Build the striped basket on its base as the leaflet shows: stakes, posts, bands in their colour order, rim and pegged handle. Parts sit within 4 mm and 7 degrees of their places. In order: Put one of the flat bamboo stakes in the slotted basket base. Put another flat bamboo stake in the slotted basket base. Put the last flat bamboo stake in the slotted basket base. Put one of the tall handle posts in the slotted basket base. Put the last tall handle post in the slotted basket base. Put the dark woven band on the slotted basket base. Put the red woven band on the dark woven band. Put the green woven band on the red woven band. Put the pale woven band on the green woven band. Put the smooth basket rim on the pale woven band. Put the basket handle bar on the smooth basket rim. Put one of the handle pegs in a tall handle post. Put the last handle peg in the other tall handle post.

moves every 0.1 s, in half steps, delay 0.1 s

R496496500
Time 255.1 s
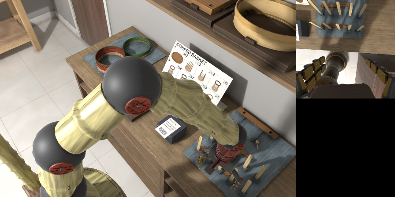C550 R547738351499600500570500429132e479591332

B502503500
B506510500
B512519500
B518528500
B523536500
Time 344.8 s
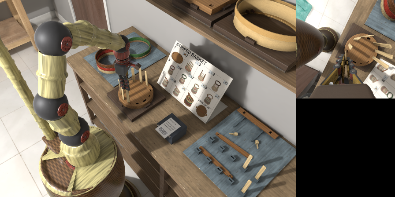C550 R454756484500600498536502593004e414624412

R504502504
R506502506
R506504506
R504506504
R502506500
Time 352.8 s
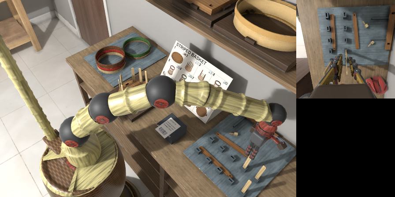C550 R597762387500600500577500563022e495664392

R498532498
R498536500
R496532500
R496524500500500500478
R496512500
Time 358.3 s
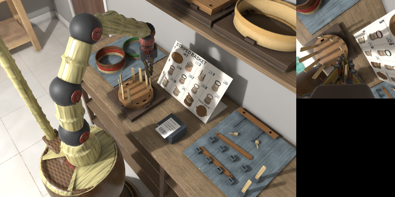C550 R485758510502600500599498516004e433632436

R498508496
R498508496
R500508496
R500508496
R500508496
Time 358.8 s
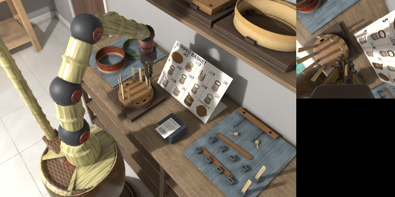C550 R484761509502600500599498516004e434633437

R500508498
R500508498
R500508498
R500508496
R500508496
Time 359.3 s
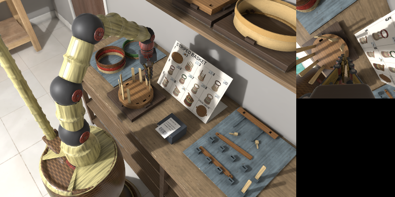C550 R484764510502600500599498516004e434634439

hold
hold
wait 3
R500498496
R502498496
hold
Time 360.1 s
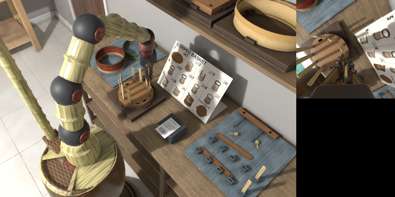C550 R484766509502600500599498516004e435635439

hold
R500496496500500500516
hold
hold
hold
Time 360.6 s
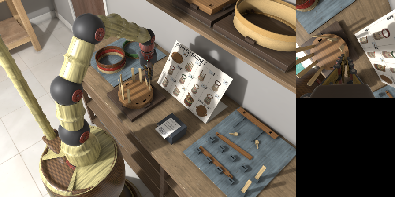C550 R484766509502600501599498516006e435635439

hold
hold
hold
R500484498
R500468496
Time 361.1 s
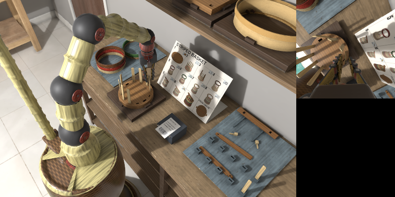C550 R484765509502600500599498516022e435635439

R502448492
R507438484500498500500
R528454459500496500500
R551482424500494500500
R566500401500492500500
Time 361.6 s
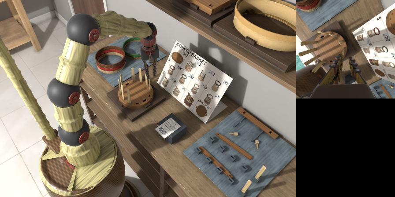C550 R488754503502600501598498518022e432631433

R571502393498490500500
R571502391498488500500
R571504391498490500500
R571504391498490500500
R573502391498490498500
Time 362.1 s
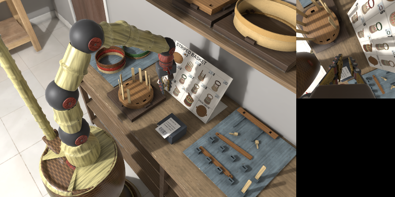C550 R508756475501600501596499527022e437629422

R573502391498490498500
R571504391498490498500
R571504391498490498500
R571504391498490498500
R571502391496488498500
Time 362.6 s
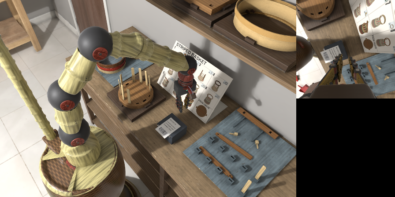C550 R528757446501600502593499536022e445630414

R571502391496488498500
R571504391498490500500
R571504393498490500500
R569504393498490498500
R569502393498490498500
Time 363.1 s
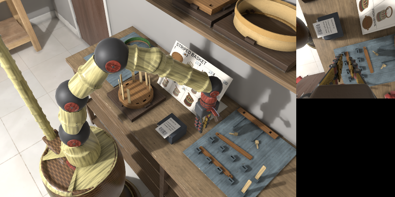C550 R548758417500600501589500546022e457635405

R569502393498490498500
R569502393498490498500
R569504393496490498500
R571502393496490498500
R569504393498490498500
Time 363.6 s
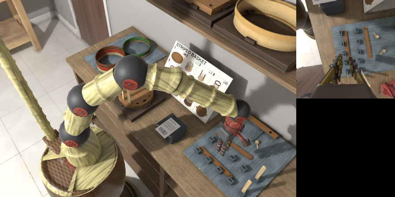C550 R569760385499600501584500555022e475645392

R569504395498488498500
R566502399498490498500
R560502407498492498500
R545502430498492498500
R528500455
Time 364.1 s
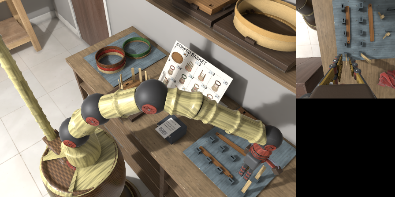C550 R586761361499600500579500562022e487657382

R513496479
hold
R498496500
hold
hold
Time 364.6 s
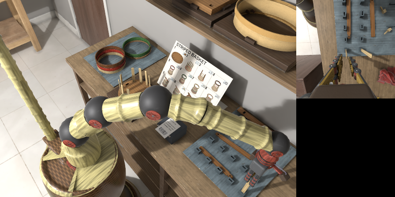C550 R589761357500600500578500563022e491661379

hold
R496496502
R494496504
hold
hold
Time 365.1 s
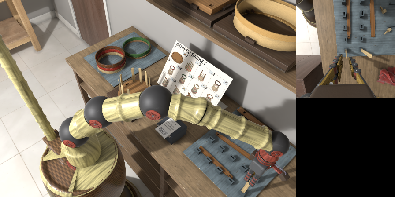C550 R589761357500600500578500563022e490660379

hold
R496508500
R496520500
R496534500
R498536500
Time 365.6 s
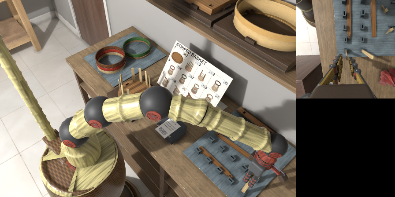C550 R588766357500600500578500563022e492662379

R496534500
R496524500500500500478
R496512500
hold
hold
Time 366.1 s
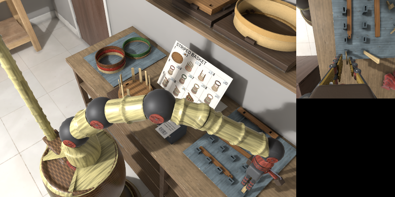C550 R588773357499600500578501563020e493665378

hold
hold
hold
hold
R496494500
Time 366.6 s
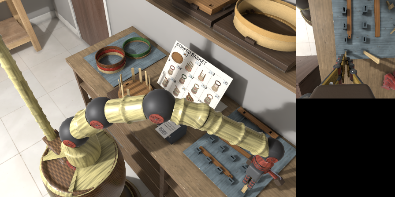C550 R588773357500600500578501563004e493664378

R496482500
R498470500
R498456500
R494446502
R486428511500496500500
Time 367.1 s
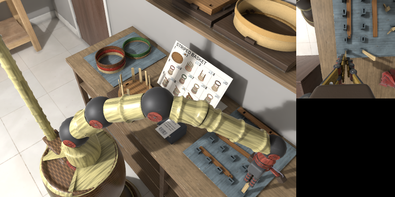C550 R588766357500600500578500563004e492662379

R475416525500492500500
R448432552500486500500
R423460576500480500500
R410482590500478502500
R408492592500476502500
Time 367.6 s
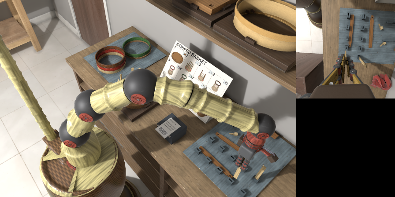C550 R576751370501600499570500572004e479648385

R408498592500476502500
R408498592502474502500
R408496594502474502500
R406496594500476502500
R406496596500476502500
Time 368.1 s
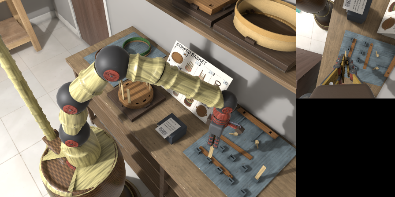C550 R551751396501600499551501586004e459635396

R406498596502474504500
R408498594502474504500
R408498594502476502500
R408496594502476502500
R406496594500476502500
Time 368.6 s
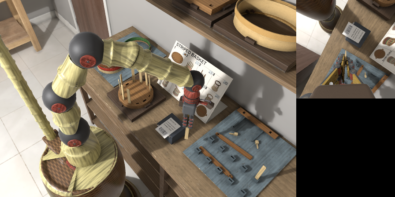C550 R523751424501600498528501596004e436627405

R406498596500476502500
R406498596502474502500
R408496596502474504500
R408496594502476504500
R408498594502476502500
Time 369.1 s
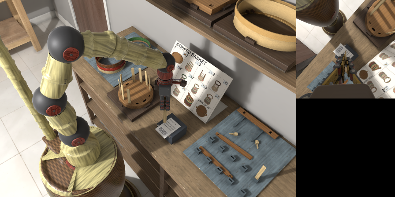C550 R498751449501600497505503600004e423624407

R408498594502476502500
R410502594504478502500
R412510592504482504500
R420518584502486504500
R429520573502492504500
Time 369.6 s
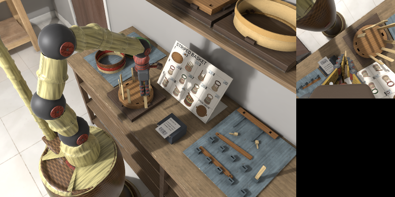C550 R476753472502600497487503599004e418624409

R446520554
R467514533
R485504515
R496498502
hold
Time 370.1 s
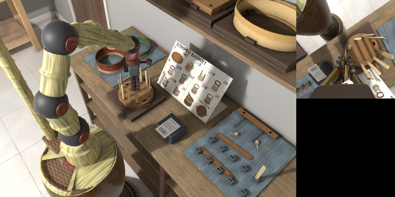C550 R466757482500600498485502599004e418625415

R502498498500498500500
hold
R500498498
Re504490508
hold
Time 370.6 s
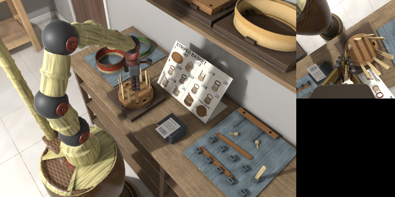C550 R466757483500600498484502599004e418625415

R500498498
R500500504
R500502508
R500504508
R500506504
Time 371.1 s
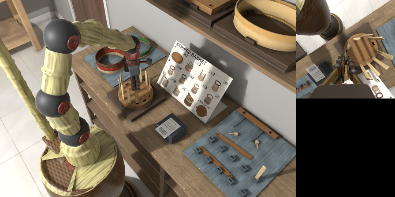C550 R466758484500600498484502599004e419625417

R500506502
R500506498
R500508496
R500508496
R500508498
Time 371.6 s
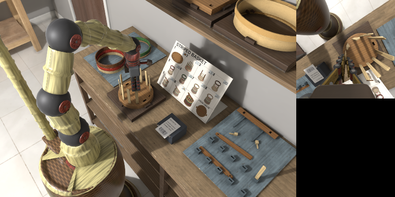C550 R466761485500600498484502599004e421626419

R500508498
R500510496
R500510496
R500508496
R500506498
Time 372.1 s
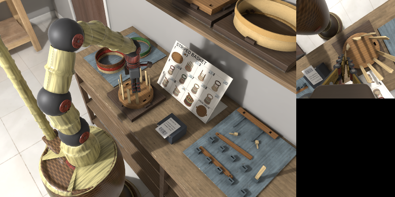C550 R466764485500600498484502599004e422627420

R500508498
hold
R500500498
hold
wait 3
R502496494
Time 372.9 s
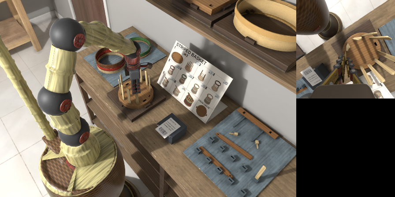C550 R466765485500600498484502599004e422627421

hold
hold
hold
R502498498500500500516
hold
hold
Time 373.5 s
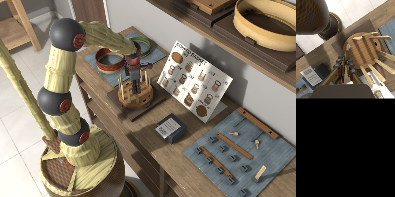C550 R467766485500600498484502599004e423627421

hold
R500496496
hold
hold
hold
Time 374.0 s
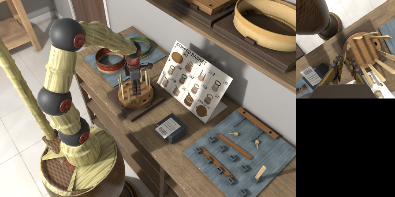C550 R467765484500600498484502599022e422627421

R500494498
R500480498
R500462496
R504444492500502500500
R517442481500504500500
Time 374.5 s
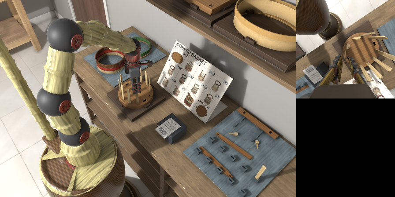C550 R467760484500600498484502599022e421626419

R548464460500510500500
R577490438500516500500
R595502424500520500500
R598504417500522500500
R598504417498522498500
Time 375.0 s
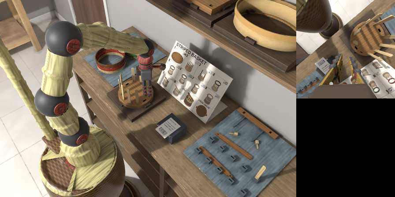C550 R484754471499600499497501600022e422624413

R596504418498520498500
R596504418498520498500
R598504417498522496500
R600504417498522496500
R598504417500522498500
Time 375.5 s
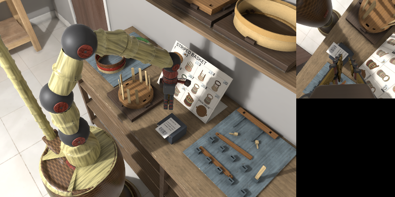C550 R511756450499600499517501599022e433626412

R598506417500522498500
R596506418498522498500
R596504420498520498500
R596504420498522496500
R596504420498522496500
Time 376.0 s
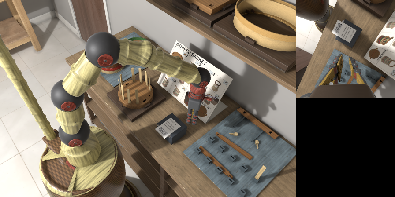C550 R538757428499600500536501593022e451632409

R596504420498522498500
R596504420500522498500
R596504420500522498500
R597504422498520498500
R595504422498520496500
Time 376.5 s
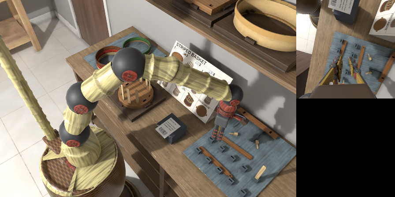C550 R568759404498600500555501583022e474644400

R595504422500522496500
R595502422500522498500
R597504422498522498500
R595506422498522496500
R587504426500520496500
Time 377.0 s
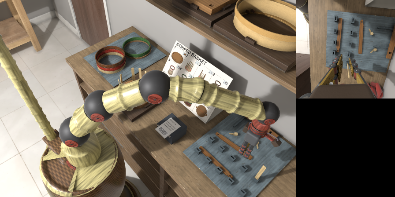C550 R592760385499600500570501572022e490658393

R573502437500516498500
R552502456500512498500
R531502477500508496500
R510498492498504496500
hold
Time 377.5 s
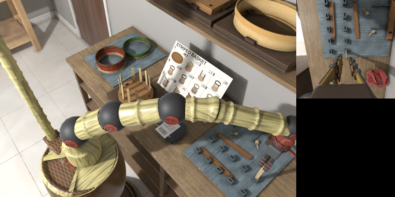C550 R608762373500600500578500563022e504677385

R496496500
hold
R498502500
R500512502
R498522502
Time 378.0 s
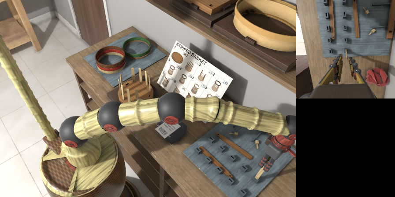C550 R608762373500600500578500563022e504677386

R498534500
R496536500
R496532500
R496522500500500500478
R496510500
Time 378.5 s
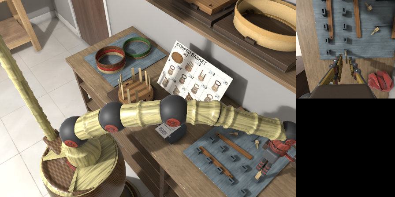C550 R608772373500600500578500563022e506680386

hold
hold
hold
hold
hold
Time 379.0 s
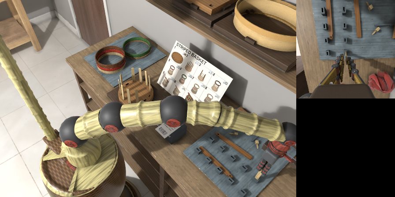C550 R608773373500600500578500563007e506681385

hold
hold
hold
R496492500
R496480500
R496466500
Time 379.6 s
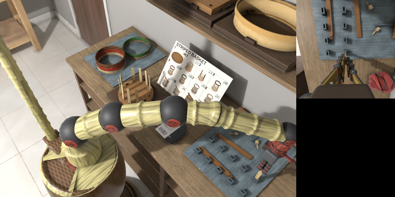C550 R608772373500600500578500563004e506681385

R496454500
R492442502
R485424513500504500500
R467418530500508500500
R440436557500514500500
